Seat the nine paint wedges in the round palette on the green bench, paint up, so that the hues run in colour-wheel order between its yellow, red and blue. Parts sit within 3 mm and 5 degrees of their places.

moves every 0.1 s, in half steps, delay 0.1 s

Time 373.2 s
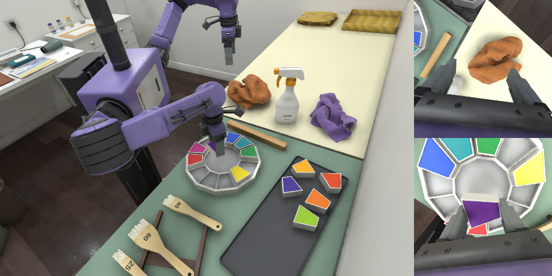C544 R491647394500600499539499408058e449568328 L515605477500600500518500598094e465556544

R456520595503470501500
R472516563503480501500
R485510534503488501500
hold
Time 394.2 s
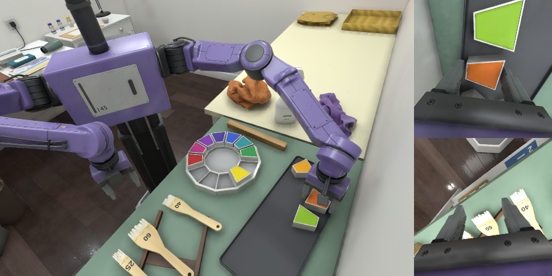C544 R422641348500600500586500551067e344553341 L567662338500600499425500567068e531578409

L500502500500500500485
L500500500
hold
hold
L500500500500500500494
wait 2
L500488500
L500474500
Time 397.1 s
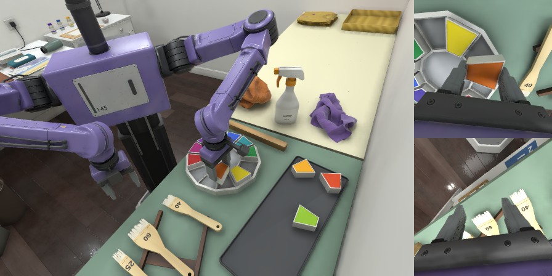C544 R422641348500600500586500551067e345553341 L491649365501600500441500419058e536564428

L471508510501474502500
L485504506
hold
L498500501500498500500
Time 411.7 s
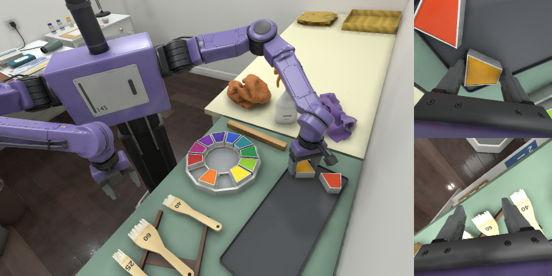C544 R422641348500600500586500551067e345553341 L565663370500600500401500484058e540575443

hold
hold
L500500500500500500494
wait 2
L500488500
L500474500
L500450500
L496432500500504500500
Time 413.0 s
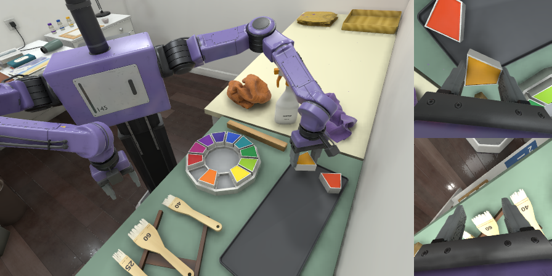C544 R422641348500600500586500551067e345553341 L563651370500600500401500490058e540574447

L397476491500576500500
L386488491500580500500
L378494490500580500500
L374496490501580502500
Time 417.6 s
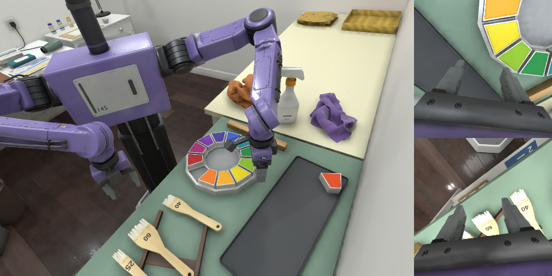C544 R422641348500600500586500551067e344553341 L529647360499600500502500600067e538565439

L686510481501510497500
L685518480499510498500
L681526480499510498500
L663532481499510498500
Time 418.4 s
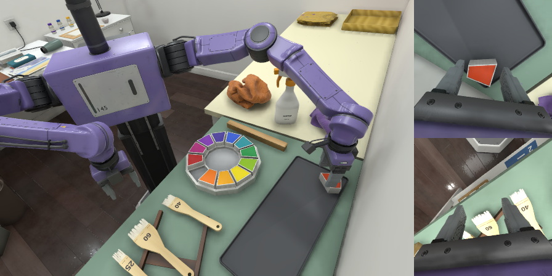C544 R422641348500600500586500551067e344553341 L581654355499600500512500599067e536573420

hold
hold
hold
hold
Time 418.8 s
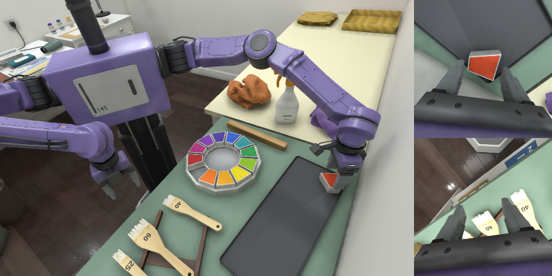C544 R422641348500600500586500551067e344553341 L584655355500600500513500599067e535575418

hold
L500512500
L498524501
L498536501
L500538500
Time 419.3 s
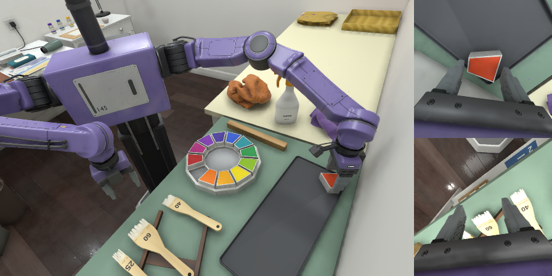C544 R422641348500600500586500551067e344553341 L584658355500600500513500599067e535576418

L500532500
L500522500
L499514498
hold
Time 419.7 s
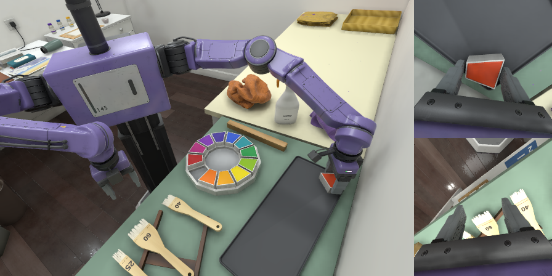C544 R422641348500600500586500551067e344553341 L584662355500600500513500599067e535578417

hold
L500500500500500500486
hold
hold
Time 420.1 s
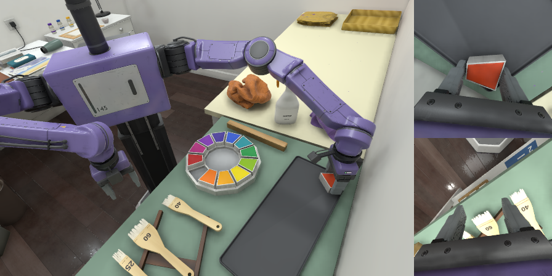C544 R422641348500600500586500551067e344553341 L584663354500600500513500599058e535579416

hold
hold
L498498501500500500494
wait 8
L500486500
L498472501
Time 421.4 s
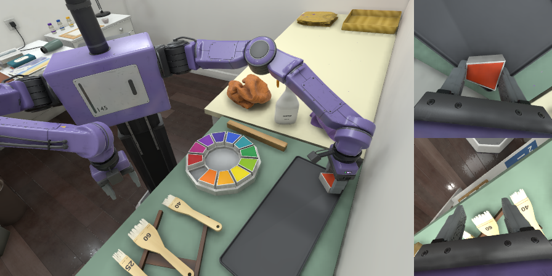C544 R422641348500600500586500551067e344553341 L584663355500600500513500599058e535578417

L498450501
L494432501500496500500
L481420504500482500500
L461418509500466500500
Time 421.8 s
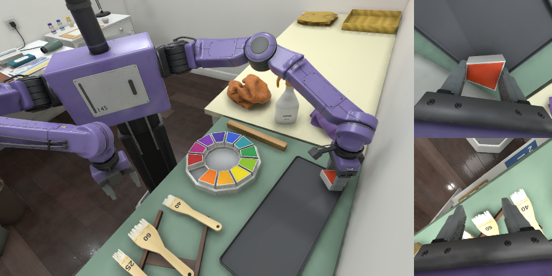C544 R422641348500600500586500551067e344553341 L584657355500600499513501599058e535575418

L427432515500446500500
L397448521501430502500
L369470526501420502500
L352484529501414502500
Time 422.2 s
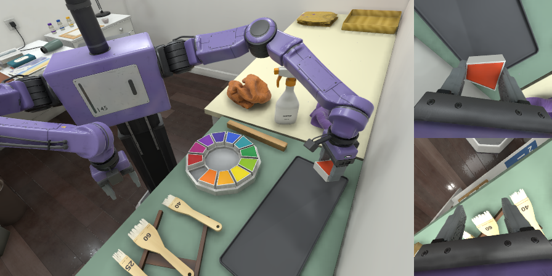C544 R422641348500600500586500551067e344553341 L575647356501600499490501599058e537568428

L344494531501412502500
L340496531500412500500
L340498531500412500500
L340498531500412500500
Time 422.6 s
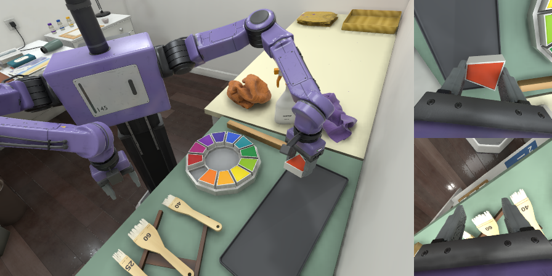C544 R422641348500600500586500551067e344553341 L553645360500600500447500585058e538566440

L340498531499410503500
L341498533499410503500
L341500533499410503500
L341500533501412502500
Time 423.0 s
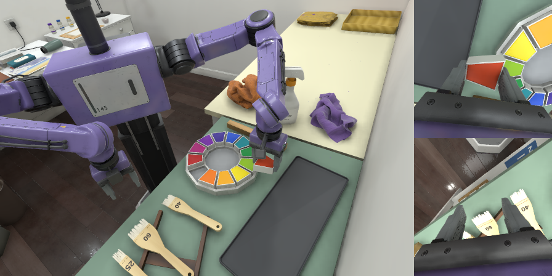C544 R422641348500600500586500551067e344553341 L526645365500600500412501547058e539569446

L341504533501412502500
L341506533501412502500
L341514533501412502500
L344518534500412500500
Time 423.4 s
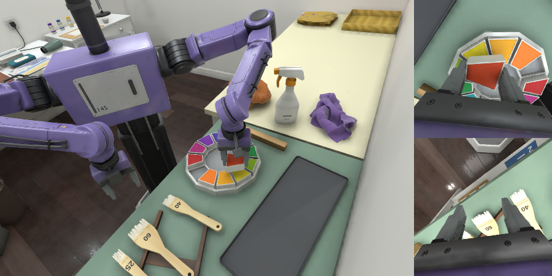C544 R422641348500600500586500551067e345553341 L505645369501600500400501508058e538567443

L358524530501414502500
L376524526499418503500
L409522519499436503500
L441516514499454503500
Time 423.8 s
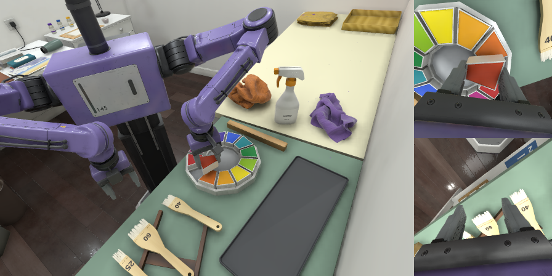C544 R422641348500600500586500551067e345553341 L483648374501600500407501463058e536563431

L467510508
hold
L494502501
hold
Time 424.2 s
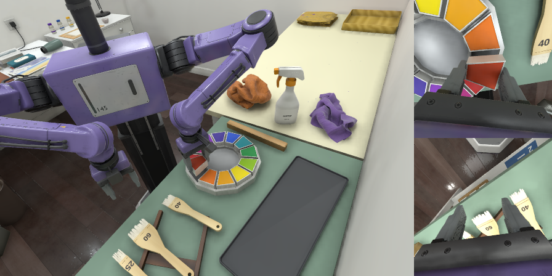C544 R422641348500600500586500551067e344553341 L476650375500600500416500446058e535563425

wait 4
L501500502
hold
hold
hold
L500516500
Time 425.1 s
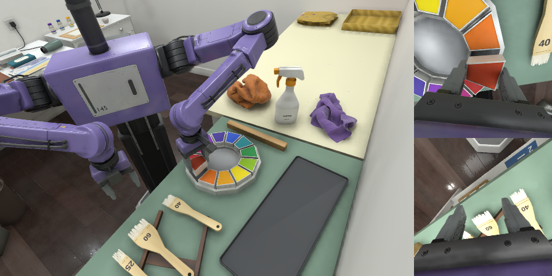C544 R422641348500600500586500551067e344553341 L476651375500600500416500446058e535563425

L499532498
L499544498
L499546498
L500540500
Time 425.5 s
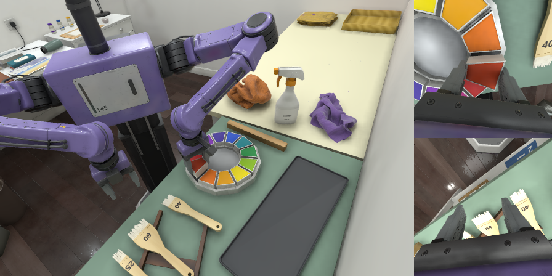C544 R422641348500600500586500551067e344553341 L476654375500600500416500446058e535564423

L500532500
L501520502
L500512500500500500510
L500506500500500500509
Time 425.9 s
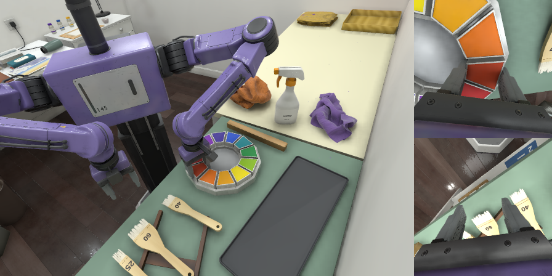C544 R422641348500600500586500551067e344553341 L476660375500600500416500446058e535566421

hold
hold
hold
hold
L500484500
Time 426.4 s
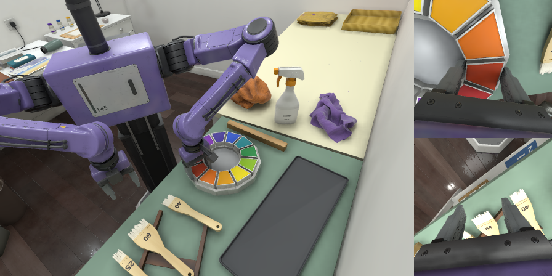C544 R422641348500600500586500551067e344553341 L476661375500600500416500446067e535566421

L500466500
L500436500
L498412501500500500527
L498390501
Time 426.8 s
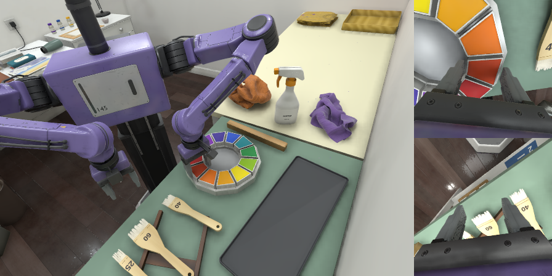C544 R422641348500600500586500551067e344553341 L476655375500600500416500446067e535565423

L498380501
L498388501
L498402501
L499428503
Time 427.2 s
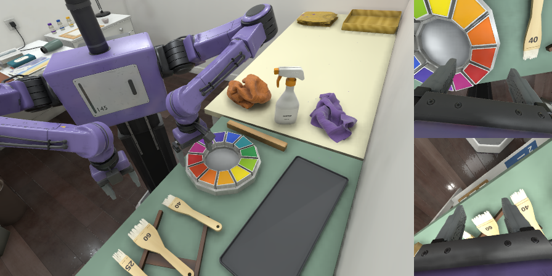C544 R422641348500600500586500551067e344553341 L476638375500600500416500446094e535560429

L501448502
hold
L500486500
hold
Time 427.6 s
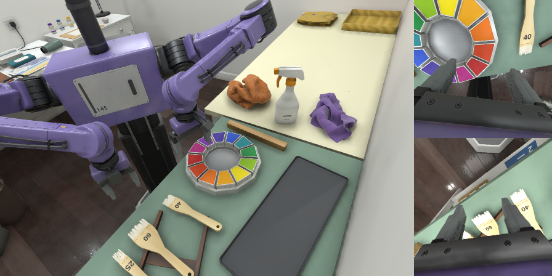C544 R422641348500600500586500551067e344553341 L476630375500600500416500446094e535557433

hold
hold
hold
hold
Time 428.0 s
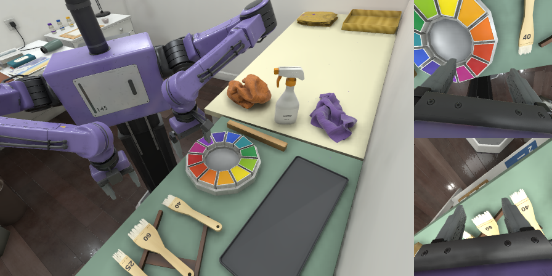C544 R422641348500600500586500551067e344553341 L476630375500600500416500446094e535557433

hold
hold
hold
hold
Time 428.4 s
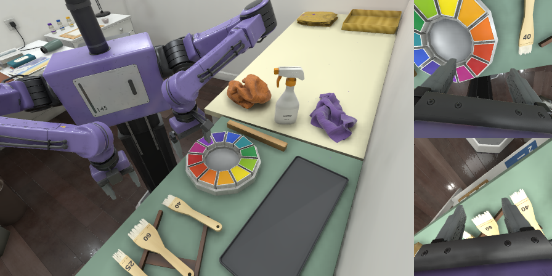C544 R422641348500600500586500551067e344553341 L476630375500600500416500446094e535557433

done
